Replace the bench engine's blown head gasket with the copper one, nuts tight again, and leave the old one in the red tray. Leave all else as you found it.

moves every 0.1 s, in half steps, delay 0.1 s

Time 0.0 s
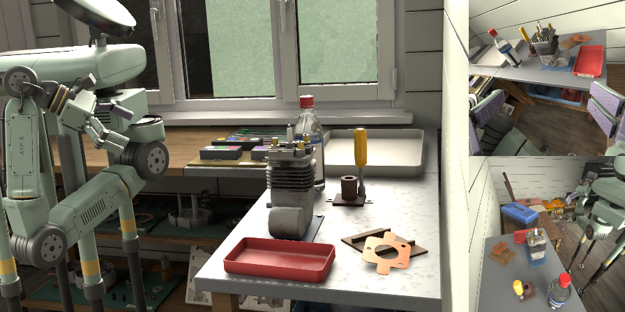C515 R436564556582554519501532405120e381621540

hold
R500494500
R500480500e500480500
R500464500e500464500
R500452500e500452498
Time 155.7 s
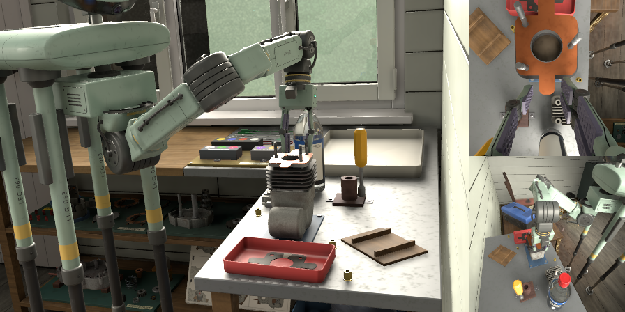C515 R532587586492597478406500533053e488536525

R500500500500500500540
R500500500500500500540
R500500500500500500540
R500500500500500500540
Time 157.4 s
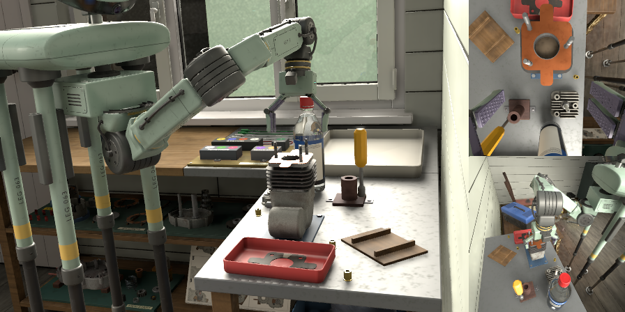C515 R533578589493597478405500530120e488533528

R462502581498418486500e519504517
R462528583494410487500e531518519
R467554572490408485500e535526519
R471574561484410486500e537532517
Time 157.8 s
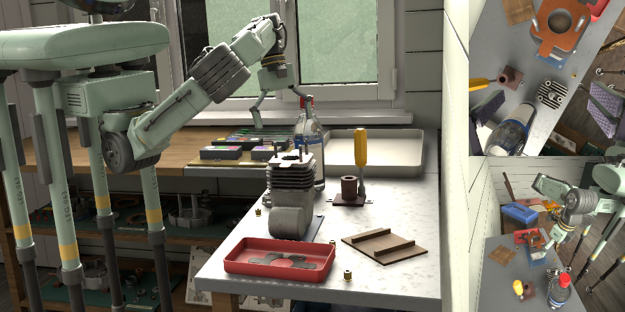C515 R526578604514597478403509476120e492534532

R479590546479416485500e535534517
R485600535478422487500e531532515
R491600522478434489500
R496590513478446489500
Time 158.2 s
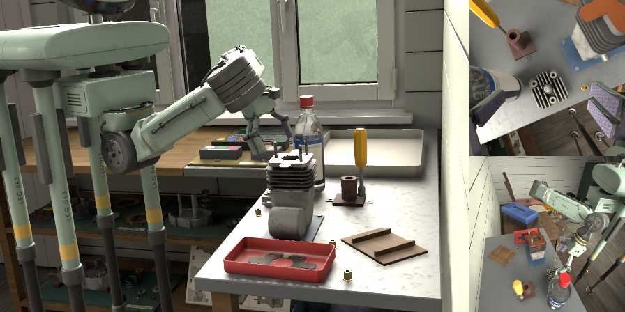C515 R520599615539590481443508419120e500541537

R499574506482460491500
R498558502487472494500
R498534500494486499500
R500516500
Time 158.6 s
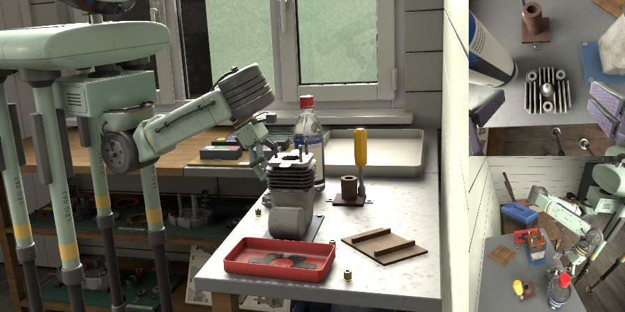C515 R520612616549585482465501406120e503545539

hold
hold
hold
R504518497
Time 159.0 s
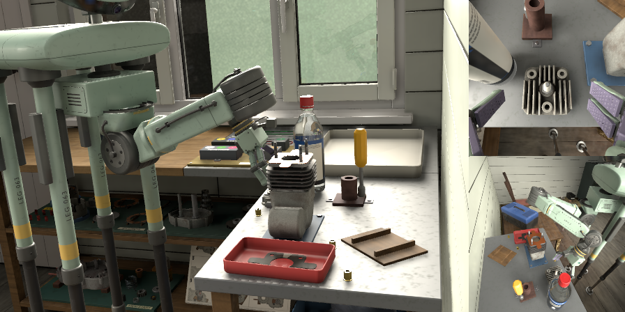C515 R520614616549585483467500406120e504546539

R510540496
R514554496e510520500
R513554494e508520501
R511546494e508520499
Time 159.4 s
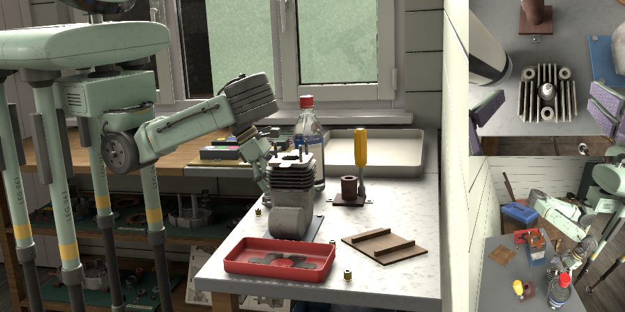C515 R522623616549585483467500406120e505549539

R508534497502500500500e506518499
R504518499
hold
R500500500
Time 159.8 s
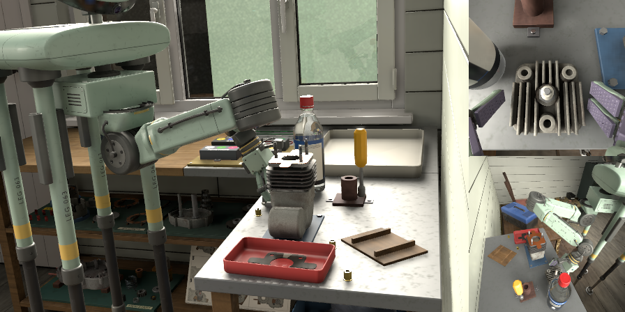C515 R524629615549585483467501406120e507552539

hold
R500500500500500500462
hold
hold
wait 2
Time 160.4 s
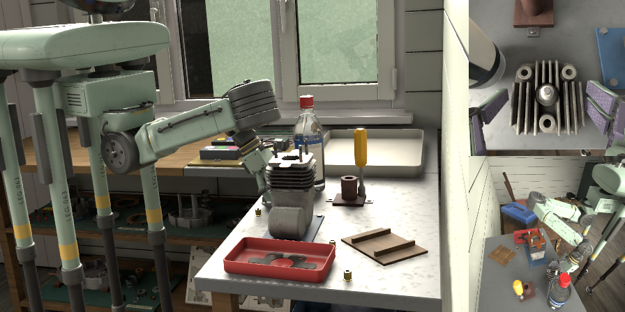C515 R524629615549585483467501406108e507552539

hold
hold
hold
R500498500
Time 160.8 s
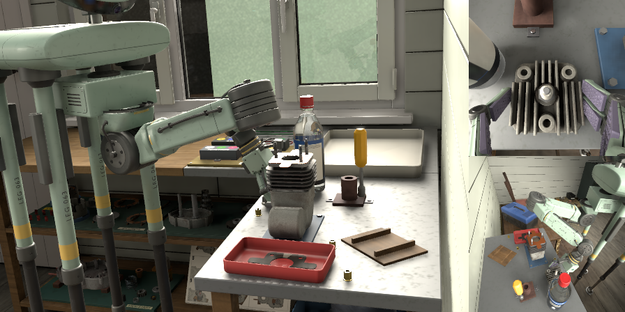C515 R523629615549585483467500406102e507552539

R500480500
R500460500
R500438500
R500424498
